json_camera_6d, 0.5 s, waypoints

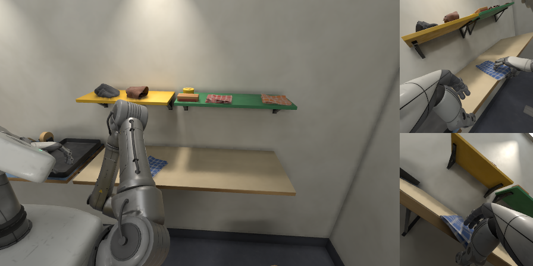R -295 238 971, 5 35 94, 8 -94 34, 64, tips 12 11 134, 25 91 136, 7 92 136, -11 93 132. L -579 140 861, 25 86 45, -48 52 -71, 41, tips 14 -22 134, 25 -80 135, 7 -80 135, -11 -80 131. Base. Camera 622, 2 -91 -42
{"right": {"position": [-0.295, 0.238, 0.971], "rotation": [-0.995, -0.058, 0.077, 0.081, -0.936, 0.343], "gripper": 0.064, "thumb": [0.012, 0.011, 0.134], "index": [0.025, 0.091, 0.136], "middle": [0.007, 0.092, 0.136], "ring": [-0.011, 0.093, 0.132]}, "left": {"position": [-0.579, 0.140, 0.861], "rotation": [0.840, 0.040, -0.541, -0.481, 0.516, -0.709], "gripper": 0.041, "thumb": [0.014, -0.022, 0.134], "index": [0.025, -0.080, 0.135], "middle": [0.007, -0.080, 0.135], "ring": [-0.011, -0.080, 0.131]}, "base": [0.000, 0.000, 0.000]}

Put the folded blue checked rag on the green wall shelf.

{"right": {"position": [-0.295, 0.233, 0.964], "rotation": [-0.995, -0.057, 0.079, 0.081, -0.935, 0.345], "gripper": 0.031, "thumb": [0.015, 0.029, 0.134], "index": [0.025, 0.075, 0.136], "middle": [0.007, 0.074, 0.136], "ring": [-0.011, 0.072, 0.132]}, "left": {"position": [-0.579, 0.140, 0.860], "rotation": [0.840, 0.040, -0.541, -0.481, 0.516, -0.709], "gripper": 0.042, "thumb": [0.014, -0.022, 0.134], "index": [0.025, -0.080, 0.135], "middle": [0.007, -0.080, 0.135], "ring": [-0.011, -0.080, 0.131]}, "base": [0.000, 0.000, 0.000]}
